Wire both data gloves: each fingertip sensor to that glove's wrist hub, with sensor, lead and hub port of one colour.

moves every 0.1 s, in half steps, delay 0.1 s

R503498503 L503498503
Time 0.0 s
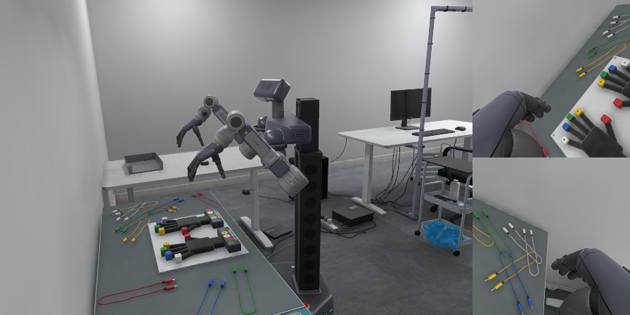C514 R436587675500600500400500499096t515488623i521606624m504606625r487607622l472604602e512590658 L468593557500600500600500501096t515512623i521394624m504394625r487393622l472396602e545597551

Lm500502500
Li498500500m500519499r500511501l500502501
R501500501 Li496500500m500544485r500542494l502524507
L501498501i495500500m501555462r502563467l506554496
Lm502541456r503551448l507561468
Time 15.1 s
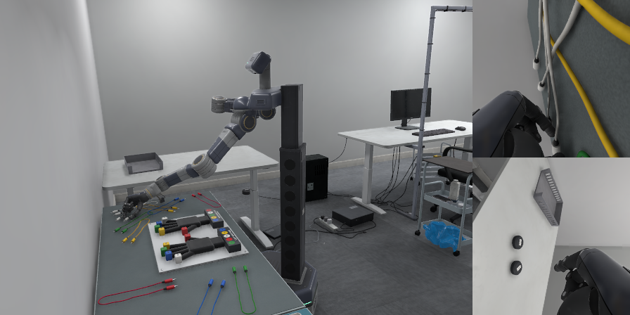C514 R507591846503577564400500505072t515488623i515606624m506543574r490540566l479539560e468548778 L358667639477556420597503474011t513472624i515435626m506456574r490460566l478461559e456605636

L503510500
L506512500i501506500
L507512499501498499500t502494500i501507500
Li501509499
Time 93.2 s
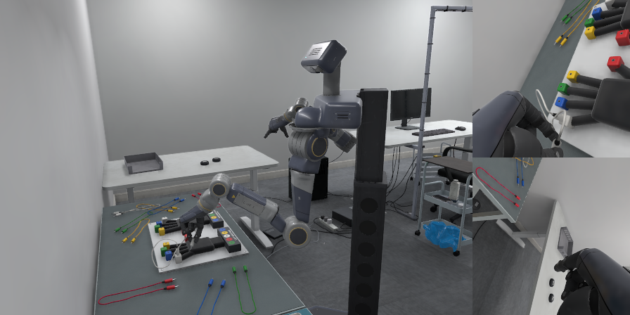C514 R547586705502576564400500503072t515488623i515606624m506543574r490540566l479539560e633592679 L455641531497600494594500467000t513465625i516444627m506455563r490457556l478458551e544633518

L533488540526526487500
L533490540525526486500
L532490539525524486500
L530492540524524484500
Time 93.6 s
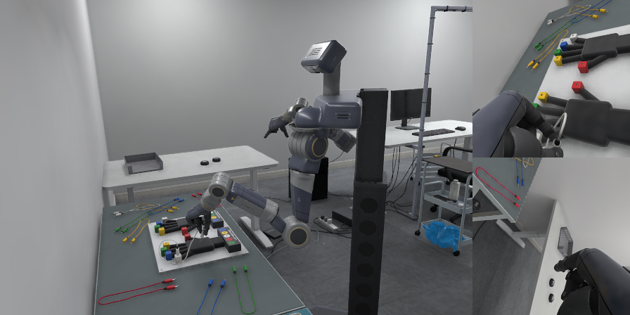C514 R547586705502576564400500503072t515488623i515606624m506543574r490540566l479539560e633592679 L463639541508599512586500449000t513465625i516444627m506455563r490457556l478458551e542632517

L530494540522524483500
L530494540522524483500e485496486
L530494540521526481500
L530496540521526479500
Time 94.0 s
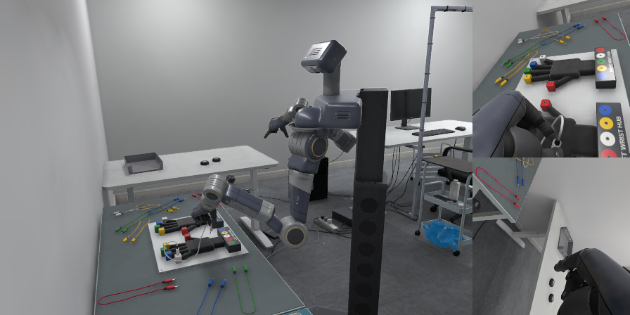C514 R547587705502576564400500503072t515488623i515606624m506543574r490540566l479539560e633592679 L470637550523594526575500434000t513465625i516444627m506455563r490457556l478458551e540632515

L528498540521524479500
L526504538518524478500
L526510535517524480500
L524524532515522481500
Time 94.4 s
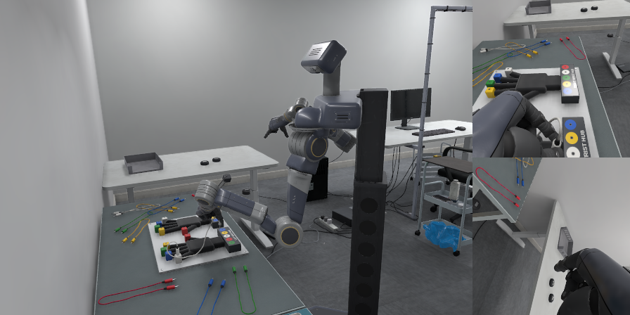C514 R547586705502576564400500503072t515488623i515606624m506543574r490540566l479539560e633592679 L477637560544584533561500420000t513465625i516444627m506455563r490457556l478458551e535630514

L518540527511518482500
L511546515506510489500
L505542503
L503524497
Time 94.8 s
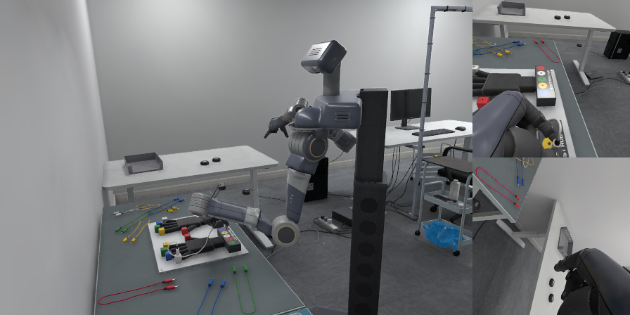C514 R547587705502576564400500503072t515488623i515606624m506543574r490540566l479539560e633592679 L481644566558574533549500413000t513465625i516444627m506455563r490457556l478458551e534630515

L500508497
hold
hold
L500502500497500500500
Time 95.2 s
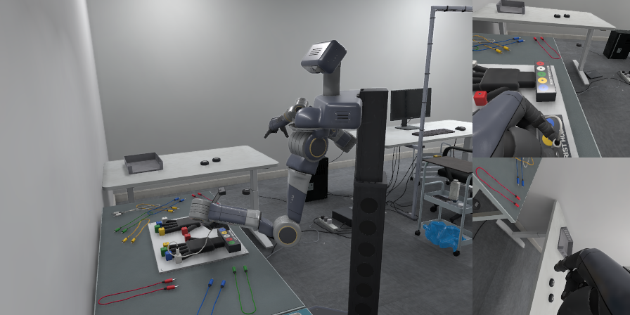C514 R547586705502576564400500503072t515488623i515606624m506543574r490540566l479539560e633592679 L481648566558574533549500413000t513465625i516444627m506455563r490457556l478458551e535631516

L499504501493500498500
L499504501493500498500
L499502499496500498500
hold
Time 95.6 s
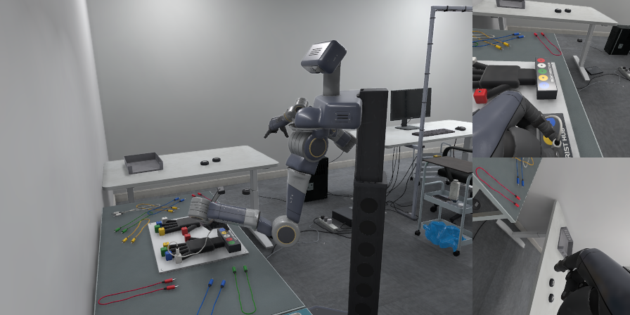C514 R547587705502576564400500503072t515488623i515606624m506543574r490540566l479539560e633592679 L481648566559575530549496413000t513465625i516444627m506455563r490457556l478458551e534630515

L501500499
hold
hold
L501504499497500500500
L504508499
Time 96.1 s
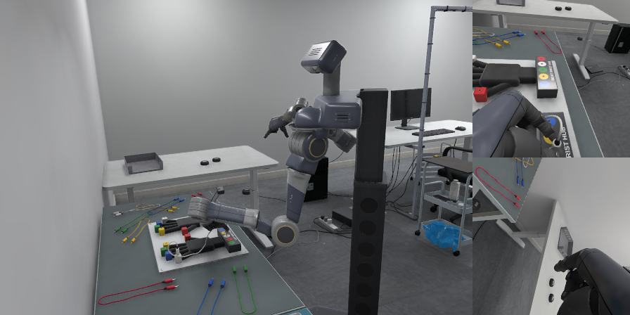C514 R547586705502576564400500503072t515488623i515606624m506543574r490540566l479539560e633592679 L480649566559575529549495413000t513465625i516444627m506455563r490457556l478458551e534630515

L504508499
L501506499
hold
hold
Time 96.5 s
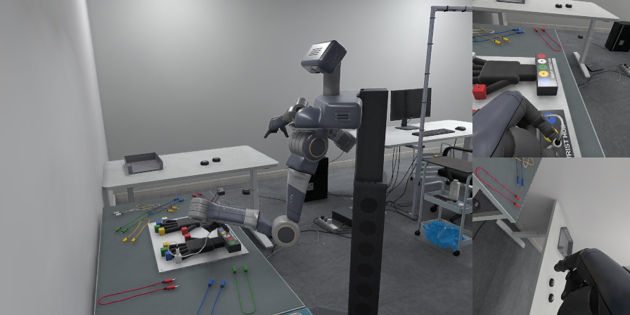C514 R547586705502576564400500503072t515488623i515606624m506543574r490540566l479539560e633592679 L481650566559575529549494413000t513465625i516444626m506455563r490457556l478458551e534630515

L501504499t503480493i503520492
L501506499t504474489i505526488
L501510499499500499500t504473489i505527488
L503512497t504473489
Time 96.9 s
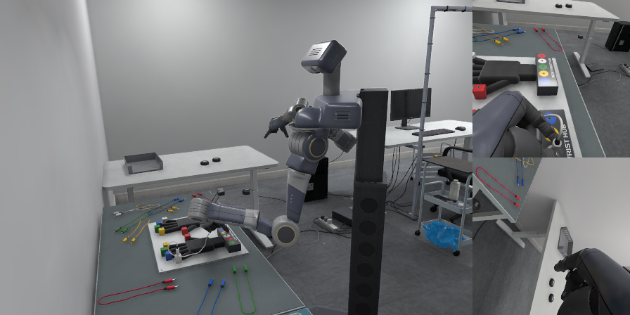C514 R547587705502576564400500503072t515488623i515606624m506543574r490540566l479539560e633592679 L481650566559575529549494413000t514464625i516444626m506455563r490457556l478458551e534630515

L503510497i505527487
hold
L501502499
L501500499
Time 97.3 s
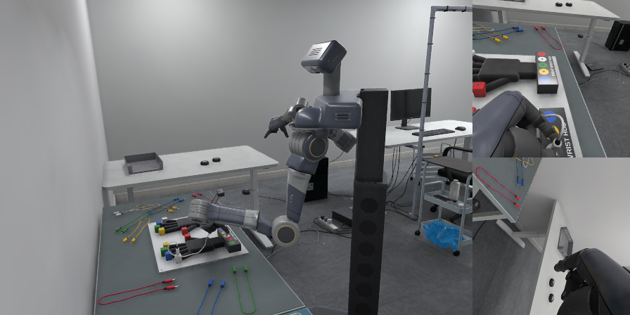C514 R547587705502577564400500503072t515488623i515606624m506543574r490540566l479539560e633592679 L481651566560575529549494413000t513464625i517444626m506455563r490457556l478458551e534630515

L501500499
hold
hold
L501506499t506464483i506535481
L501512499t506462481i507537479
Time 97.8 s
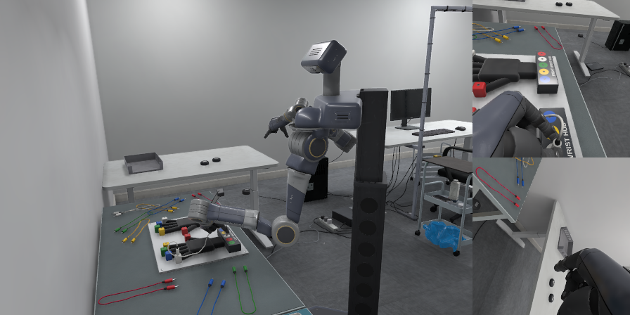C514 R547586705502576564400500503072t515488623i515606624m506543574r490540566l479539560e633592679 L481651566560575528549493413000t513464625i517444626m506455563r490457556l478458551e534630515

L503516500499500501500t506462480i507538478
L503520500
L503522500
L504522499499500499500
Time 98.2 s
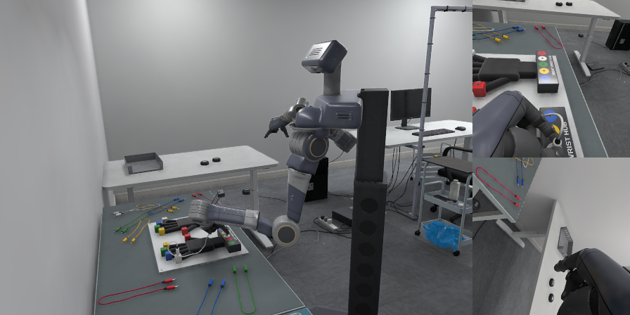C514 R547586705502576564400500503072t515488623i515606624m506543574r490540566l479539560e633592679 L481652566559575528549494413000t514464625i517444626m506455563r490457556l478458551e534630516

hold
L503516500
L503514500
L503508500500500500500
L503504500
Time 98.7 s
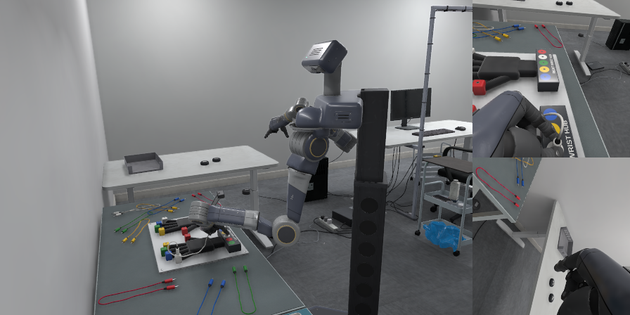C514 R547587705502577564400500503072t515488623i515606624m506543574r490540566l479539560e633592679 L481653566559575528549493413000t514464625i517444626m506455563r490457556l478458551e534630516

L501498499
hold
hold
hold
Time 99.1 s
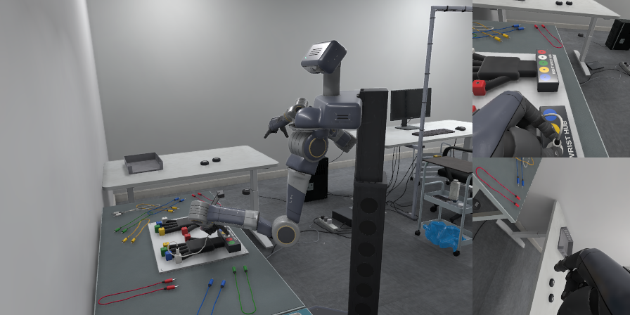C514 R547587705502576564400500503072t515488623i515606624m506543574r490540566l479539560e633592680 L481653566560575528549493413000t513463624i517444626m506455563r490457556l478458551e535631516

L501500499
hold
hold
Lt508462481
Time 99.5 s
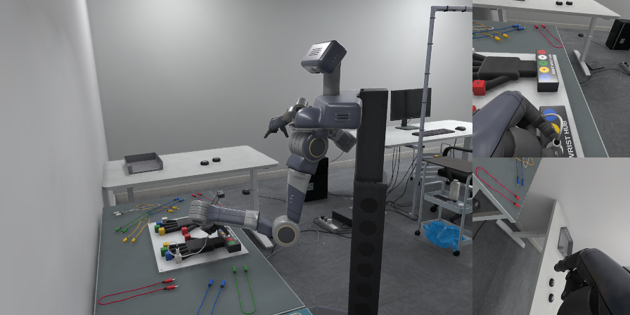C514 R547586705502576564400500503072t515488623i515606624m506543574r490540566l479539560e633592680 L481653566560575528550493413000t513464625i516444626m506455563r490457556l478458551e535631516

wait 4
Lt506472489i505528487
Lt501492497i501509497
Lt500501500i500499500
L501500499t500502500i500498500
Lt500503500i500497500
Lt501503499i500495499m500500501
Lt502508499i499490498m500500502r500500503l500500503
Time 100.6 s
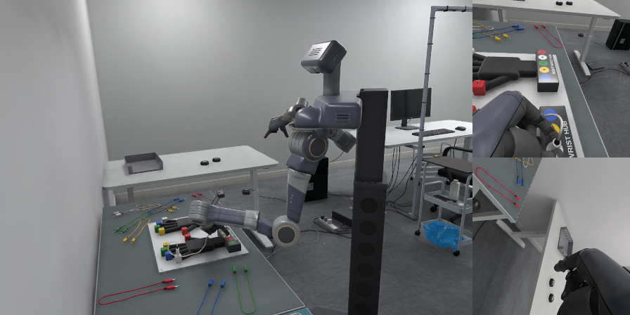C514 R547586705502577564400500503072t515488623i515606624m506543574r490540566l479539560e633592679 L481653566560575528549493413003t512466625i516442627m506455563r490457556l478458551e535631516

Lt502505500i499493499m500501507r500502506l500501503
Li499497500m500501505r500504505l501502506
Lt501500500m500501507r500502505l500501503
L500496497m500500505r500501505l500500503
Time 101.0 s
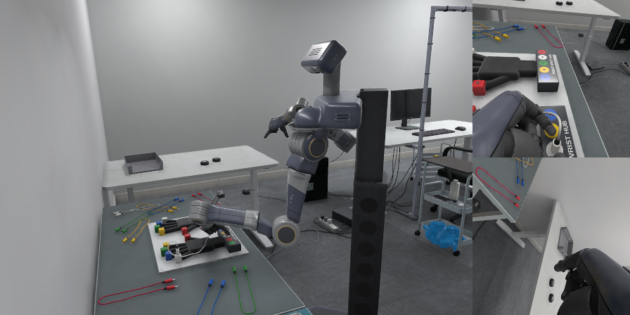C514 R547586705502576564400500503072t515488623i515606624m506543574r490540566l479539560e633592679 L481653566560575528550493413013t514472624i515433625m506456567r490458560l478459554e535631516

L492486494501500501500m500500505r500499503l500500502
L482474486503500503500r500500502
L476458476504500507500
L474446465504498513500l500500501
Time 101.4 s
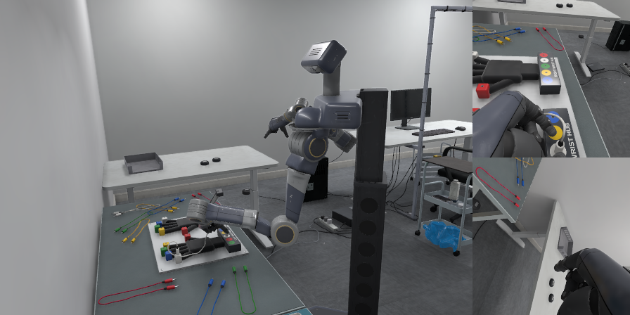C514 R547586705502576564400500503072t515488623i515606624m506543574r490540566l479539560e633592679 L479650564559576529550495413012t515472624i515434626m507457574r490460565l478460558e533630515

L482446459499496517500
L492456461493494517500
L498476477495496510500l501501501
hold
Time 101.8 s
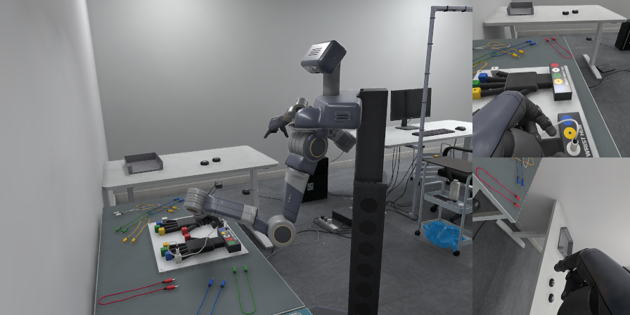C514 R547586705502576564400500503072t515488623i515606624m506543574r490540566l479539560e633592679 L474640558550581530552500414012t515472624i515434626m507457574r490460566l478460559e530628512

hold
hold
B498504504
B493513514
